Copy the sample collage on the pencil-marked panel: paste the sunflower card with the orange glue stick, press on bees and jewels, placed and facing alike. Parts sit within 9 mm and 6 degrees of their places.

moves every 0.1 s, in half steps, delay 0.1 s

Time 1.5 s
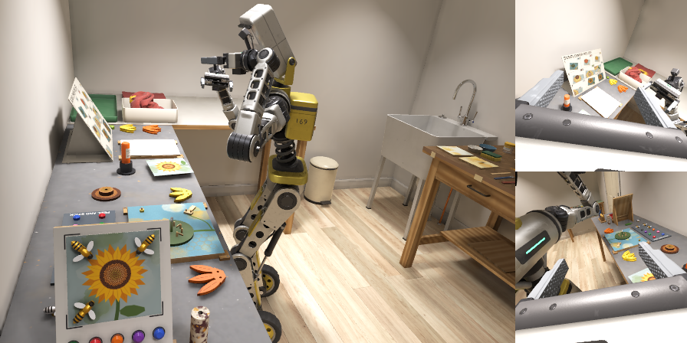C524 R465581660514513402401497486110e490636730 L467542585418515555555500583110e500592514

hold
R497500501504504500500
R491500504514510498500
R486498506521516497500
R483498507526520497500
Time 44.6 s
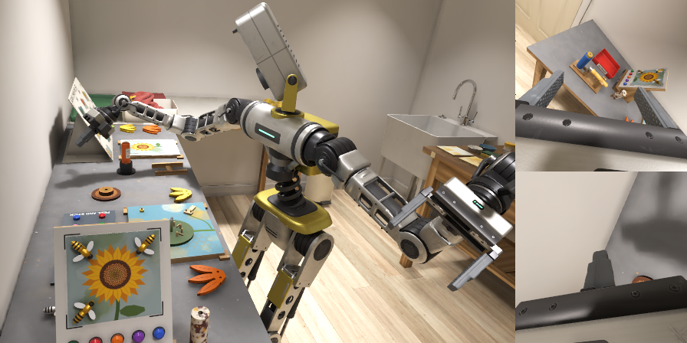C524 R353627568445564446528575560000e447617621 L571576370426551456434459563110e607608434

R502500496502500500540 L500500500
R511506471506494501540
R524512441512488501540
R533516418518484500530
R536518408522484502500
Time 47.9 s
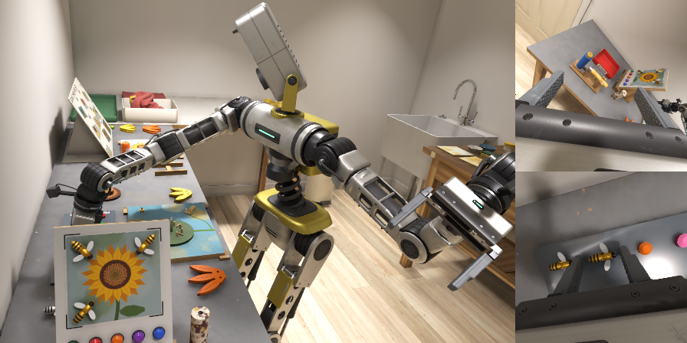C524 R393658460468594489466500594057e440607532 L571576370426551456434459563110e607608434

R500500500
R500498500500500500460
R500500500500500500460
R500500500500500500460
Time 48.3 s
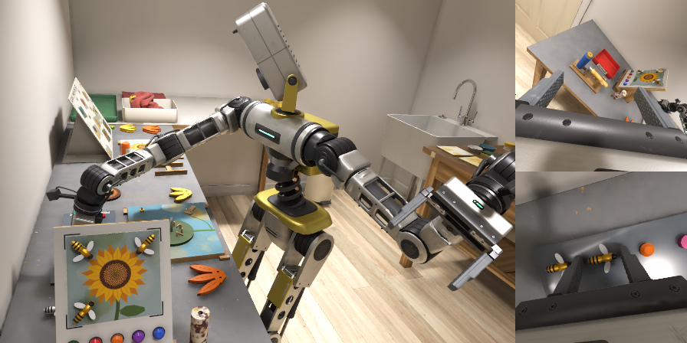C524 R393659460468594489466500594050e440608532 L571576370426551456434459563110e607608434

R500500500500500500490
R500500500500500500490
R500500500500500500490
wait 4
R500478500
R500458500
R500448500
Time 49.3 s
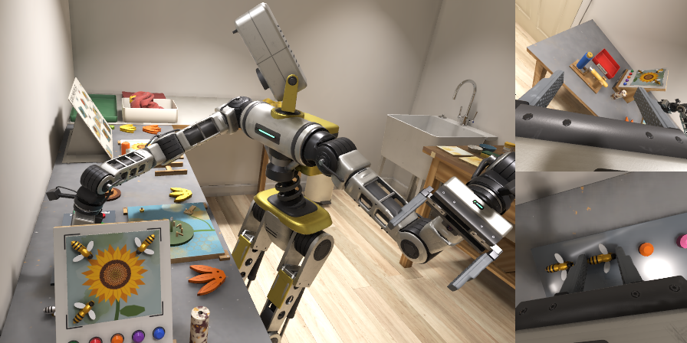C524 R393658460468594489466500594044e440607532 L571576370426551456434459563110e607608434

R498456500
R498472500
hold
R500498500
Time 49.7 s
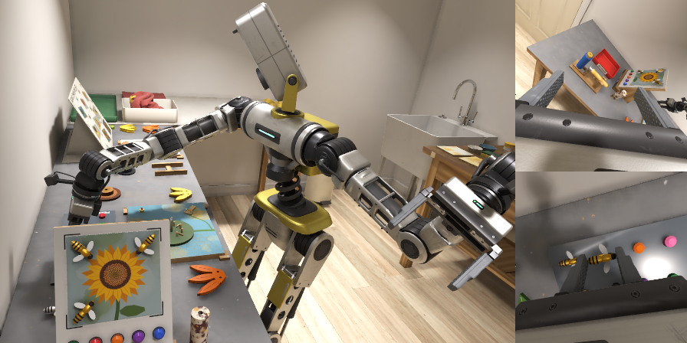C524 R393649460468594489466500594044e438604533 L571576370426551456434459563110e607608434

hold
hold
Re490484505
Re485474510
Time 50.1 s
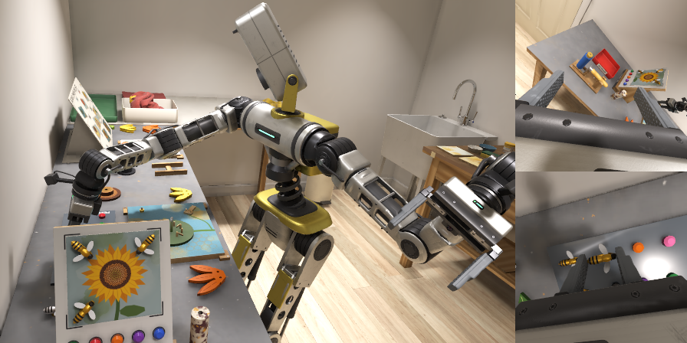C524 R393649460468594489466500594044e438604533 L571576370426551456434459563110e607608434

R500500500e487472509
Re491474507
Re490468505
Re490466505
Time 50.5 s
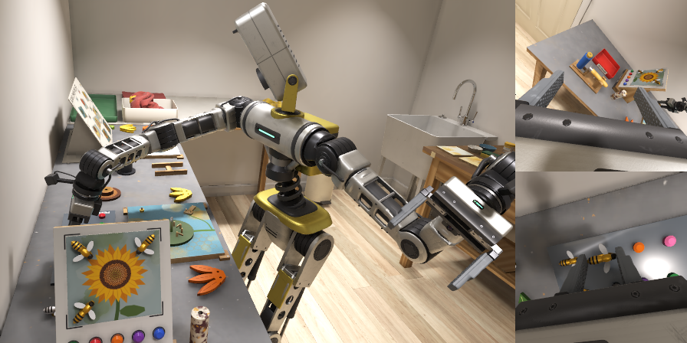C524 R393649460468594488466500594044e435598534 L571576370426551456434459563110e607608434

Re492466503
Re496472500
R500500500e498470502
Re500466498
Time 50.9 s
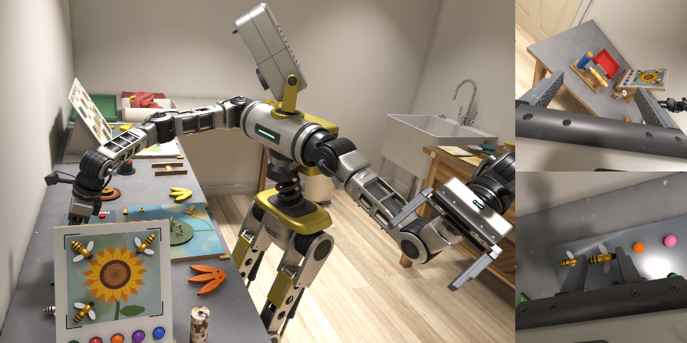C524 R393649460468594489466500594044e434591534 L571576370426551456434459563110e607608434

Re502466496
Re504470496
hold
hold
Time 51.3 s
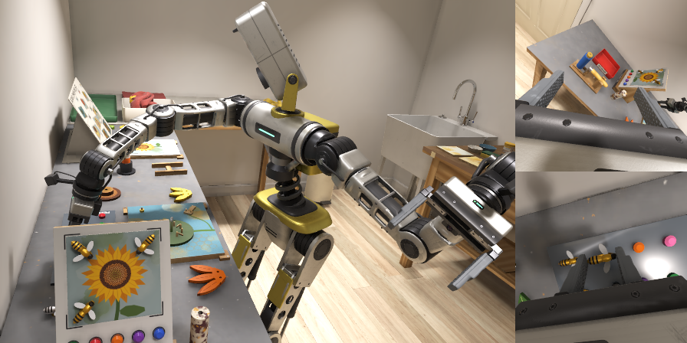C524 R393649460468594488466500594044e434584533 L571576370426551456434459563110e607608435

R502502500500500498500
hold
hold
R493488531500498498500
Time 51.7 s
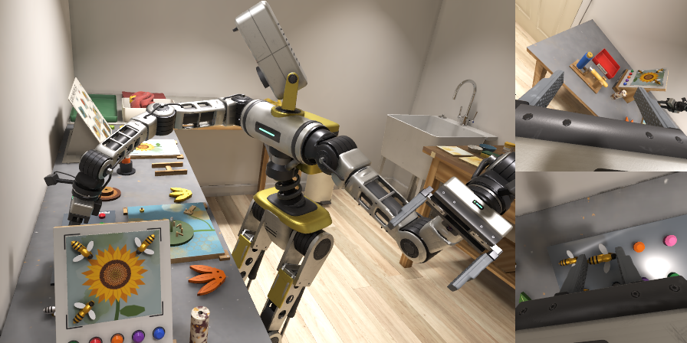C524 R393649460468594488466500594044e434584533 L571576370426551456434459563110e607608435

R489476562502496496500
R488474590501494494500
R497480601503494494500
R502486608503494494500
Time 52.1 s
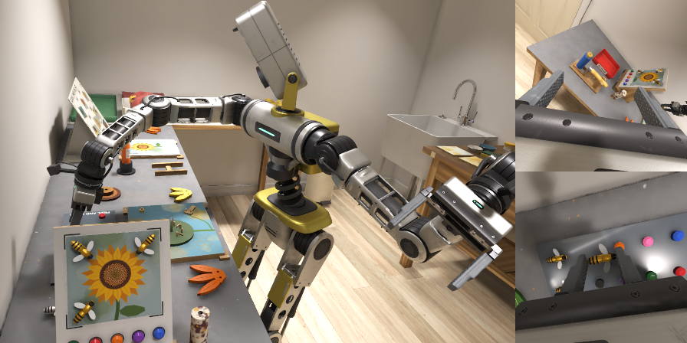C524 R391645471471595488464501593044e427580546 L571576370426551456434459563110e607608435

R506490610502492496500
R510494610502490496500
R510496610504490496500
R512498609504490496500
